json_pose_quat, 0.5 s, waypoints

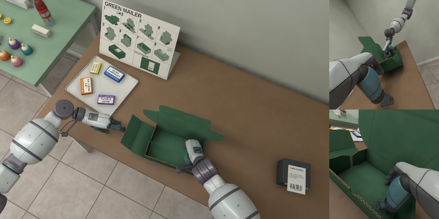R 658 -77 23, -6 20 -98, 95 30 0, 37, tips 22 18 153, 22 97 155, 9 54 93. L 631 269 70, 12 -44 -89, -24 86 -46, 55, tips 22 -3 153, 22 -102 155, 9 -54 93. Base. Camera 340 -93 1260, 37 14 -92, 37 -93 0
{"right": {"position": [0.658, -0.077, 0.023], "rotation": [0.085, -0.589, -0.801, -0.062], "gripper": 0.037, "thumb": [0.022, 0.018, 0.153], "index": [0.022, 0.097, 0.155], "middle": [0.009, 0.054, 0.093]}, "left": {"position": [0.631, 0.269, 0.070], "rotation": [0.029, -0.134, 0.963, -0.233], "gripper": 0.055, "thumb": [0.022, -0.003, 0.153], "index": [0.022, -0.102, 0.155], "middle": [0.009, -0.054, 0.093]}, "base": [0.000, 0.000, 0.000]}

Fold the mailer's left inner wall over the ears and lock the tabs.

{"right": {"position": [0.656, -0.077, 0.008], "rotation": [0.089, -0.590, -0.800, -0.060], "gripper": 0.036, "thumb": [0.023, 0.021, 0.153], "index": [0.020, 0.099, 0.155]}, "left": {"position": [0.642, 0.213, 0.071], "rotation": [0.025, -0.080, 0.936, -0.342], "gripper": 0.034, "thumb": [0.021, -0.018, 0.153], "index": [0.022, -0.093, 0.155], "middle": [0.009, -0.055, 0.092]}}
